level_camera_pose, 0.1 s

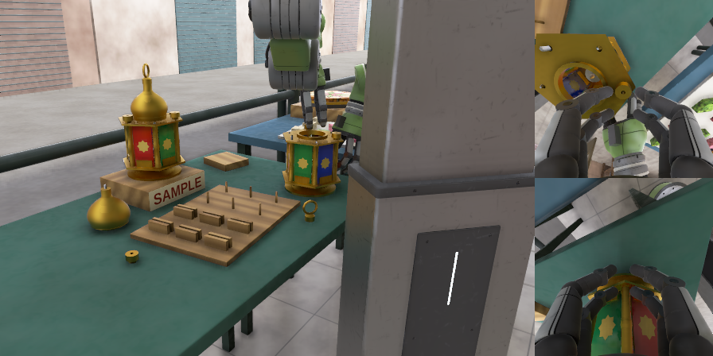R 191 380 1151, -31 93 -20, 54 0 -84, 17, tips 19 -17 147, 18 17 147, -18 16 146, -18 -17 146. L 128 255 1166, 13 99 0, -4 0 100, 30, tips 19 23 146, 18 -23 146, -18 -22 146, -18 22 146. Base. Camera 422, 0 34 94, 100 0 0
R548595538469593480554500416017t500500500i500500500m500500500r500500500 L532564541513599500496500600030t500500500i500500500m500500500r500500500 B500500500

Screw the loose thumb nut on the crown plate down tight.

R548597538469593480554500416017m500506503 L531564543511599506449501586030i500499500m500499500
